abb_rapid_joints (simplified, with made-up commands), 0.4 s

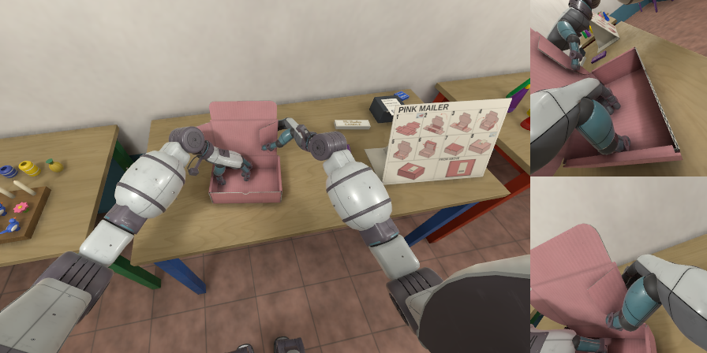R joints 19 21 -12 101 43 -46 46, 712 -122 918, 23 78 -58, 96 -28 0, 59, tips 24 17 153, 30 96 154, 6 96 154. L joints 40 23 -40 85 65 -73 -52, 636 27 802, 0 0 -100, -12 99 0, 66, tips 23 -19 153, 30 -108 154, 6 -104 154. Torso joints 562. Base. Head -9 54. Camera 107 -12 1532, 58 -9 -81, -16 -99 0
T_ROB_R: MoveAbsJ [19.1,21.3,-12.2,100.7,42.8,-45.8,46.2], v10, fine, tool0;
T_ROB_R: g_MoveTo 58.6;
T_ROB_R: Set_thumb [24.0,17.1,153.3];
T_ROB_R: Set_index [29.6,96.0,154.4];
T_ROB_R: Set_middle [6.0,96.0,154.4];
T_ROB_L: MoveAbsJ [39.8,22.6,-40.1,84.6,64.7,-72.6,-52.1], v10, fine, tool0;
T_ROB_L: g_MoveTo 66.2;
T_ROB_L: Set_thumb [22.8,-19.1,152.9];
T_ROB_L: Set_index [30.3,-107.5,154.2];
T_ROB_L: Set_middle [6.4,-103.8,153.7];
Set_torso [561.7];
Set_base [0.0,0.0,0.0];
Set_head [-9.3,54.2];

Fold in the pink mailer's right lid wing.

T_ROB_R: MoveAbsJ [13.9,26.4,-8.6,106.2,47.3,-45.9,45.8], v200, fine, tool0;
T_ROB_R: g_MoveTo 53.7;
T_ROB_R: Set_thumb [22.5,22.3,153.0];
T_ROB_R: Set_index [29.6,96.5,154.5];
T_ROB_R: Set_middle [6.0,96.2,154.4];
T_ROB_L: MoveAbsJ [39.4,22.7,-40.1,83.5,64.7,-71.7,-53.6], v40, fine, tool0;
T_ROB_L: g_MoveTo 71.5;
T_ROB_L: Set_thumb [21.6,-12.7,153.1];
T_ROB_L: Set_index [30.0,-104.0,154.6];
T_ROB_L: Set_middle [6.2,-103.5,154.3];
Set_torso [560.2];
Set_base [-0.1,-0.1,0.0];
